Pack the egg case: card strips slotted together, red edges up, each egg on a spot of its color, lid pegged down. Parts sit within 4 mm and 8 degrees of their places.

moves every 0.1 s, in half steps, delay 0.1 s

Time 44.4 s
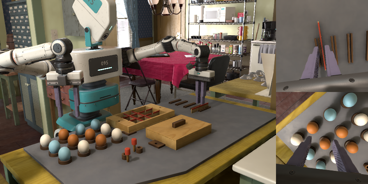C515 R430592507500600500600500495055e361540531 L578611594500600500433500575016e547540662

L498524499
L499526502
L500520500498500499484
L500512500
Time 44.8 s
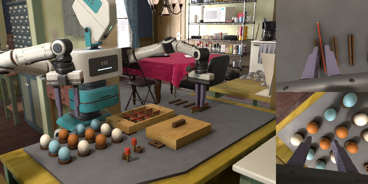C515 R430592507500600500600500495055e361540531 L578615594500600500434500575016e548542662

hold
hold
hold
hold
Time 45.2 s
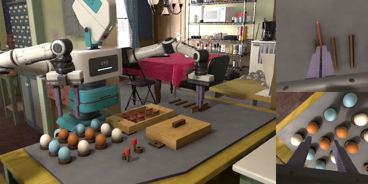C515 R430592507500600500600500495055e361540531 L578617594500600500434500575002e548543663

hold
L500484500
L500466500500502500500
L498452499500514500500
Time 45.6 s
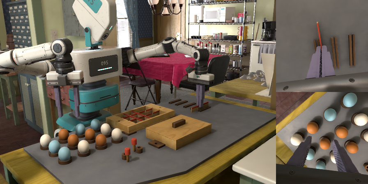C515 R430592507500600500600500495055e361540531 L578613594500600499434501575002e548541663

L496446498501526498500
L487456495501534498500
L471470491501536498500e491478500
L452484484501538498500
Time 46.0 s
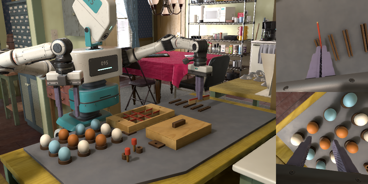C515 R430592507500600500600500495055e361540531 L576605593501600499451501587002e547538663

L439490479501538498500
L434496479500536500500
L436498480500536500500
L436500480500536500500
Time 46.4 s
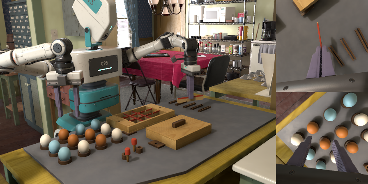C515 R430592507500600500600500495055e361541531 L563603589502600499477501597002e545535663

L436500480500536500500e493490492
L438500481500536500500e491488491
L439500479498536499500
L437502478499536497500
